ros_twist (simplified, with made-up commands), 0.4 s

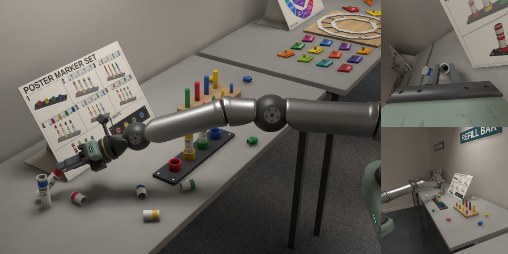R 979 56 865, 91 16 -37, -14 -74 -66, 24. Base. Camera 529 1259 1712, 7 -86 -51, -100 -7 -1

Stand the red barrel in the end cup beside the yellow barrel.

twist: {linear: {x: -0.009, y: 0.012, z: -0.017}, angular: {x: 0.00, y: 0.00, z: 0.00}}
gripper: {position: 0.000}
cmd_vel: {linear: {x: 0.000, y: 0.000}, angular: {z: 0.000}}
